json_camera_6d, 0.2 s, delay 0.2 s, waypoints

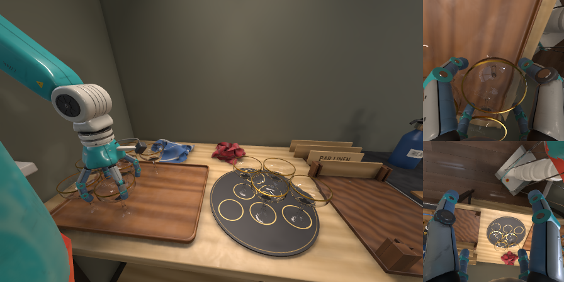R 282 -45 -43, 0 91 42, -74 -28 61, 126, tips 0 -73 123, 72 0 123, 0 72 123, -72 0 123. L -256 115 376, -1 90 43, 77 28 -57, 99, tips 0 56 124, 57 0 123, 0 -56 124, -56 0 124. Head 42 25. Camera 380, 0 -91 -42
{"right": {"position": [0.282, -0.045, -0.043], "rotation": [-0.669, 0.317, -0.672, -0.743, -0.280, 0.608], "gripper": 0.126, "thumb": [0.000, -0.073, 0.123], "index": [0.072, 0.000, 0.123], "middle": [0.000, 0.072, 0.123], "ring": [-0.072, 0.000, 0.123]}, "left": {"position": [-0.256, 0.115, 0.376], "rotation": [0.637, -0.327, 0.698, 0.771, 0.276, -0.574], "gripper": 0.099, "thumb": [0.000, 0.056, 0.124], "index": [0.057, 0.000, 0.123], "middle": [0.000, -0.056, 0.124], "ring": [-0.056, 0.000, 0.124]}, "head": [0.732, 0.436]}

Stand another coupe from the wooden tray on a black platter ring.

{"right": {"position": [0.282, -0.045, -0.043], "rotation": [-0.667, 0.319, -0.673, -0.745, -0.284, 0.603], "gripper": 0.126, "thumb": [0.000, -0.073, 0.123], "index": [0.072, 0.000, 0.123], "middle": [0.000, 0.072, 0.123], "ring": [-0.072, 0.000, 0.123]}, "left": {"position": [-0.256, 0.115, 0.376], "rotation": [0.637, -0.327, 0.698, 0.771, 0.276, -0.574], "gripper": 0.082, "thumb": [0.000, 0.047, 0.123], "index": [0.050, 0.000, 0.123], "middle": [0.000, -0.050, 0.123], "ring": [-0.050, 0.000, 0.124]}, "head": [0.731, 0.436]}
